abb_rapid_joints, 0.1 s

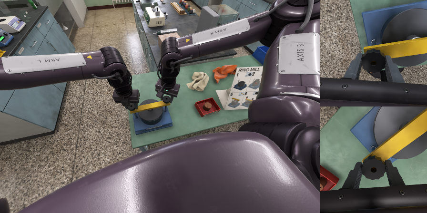R joints 114 41 -123 115 -68 10 -158, 429 -179 201, 0 0 -100, 66 75 0, 44. L joints 105 14 -110 97 -71 12 152, 451 16 201, 0 0 -100, -35 -94 0, 42. Torso joints 781. Base. Head -20 59. Camera 120 -25 696, 48 -18 -86, -35 -94 0
T_ROB_R: MoveAbsJ [114.5,41.4,-123.1,115.4,-67.5,9.5,-158.4], vmax, fine, tool0;
T_ROB_R: g_MoveTo 44.0;
T_ROB_L: MoveAbsJ [104.5,13.8,-110.4,97.3,-71.5,11.5,152.2], vmax, fine, tool0;
T_ROB_L: g_MoveTo 41.8;
Set_torso [780.7];
Set_base [0.0,0.0,0.0];
Set_head [-20.5,58.8];

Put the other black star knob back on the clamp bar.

T_ROB_R: MoveAbsJ [114.2,41.4,-123.2,115.3,-67.3,9.2,-158.5], vmax, fine, tool0;
T_ROB_R: g_MoveTo 34.0;
T_ROB_L: MoveAbsJ [104.3,13.8,-110.5,97.3,-71.3,11.2,152.3], vmax, fine, tool0;
T_ROB_L: g_MoveTo 32.6;
Set_base [0.1,-0.1,0.0];
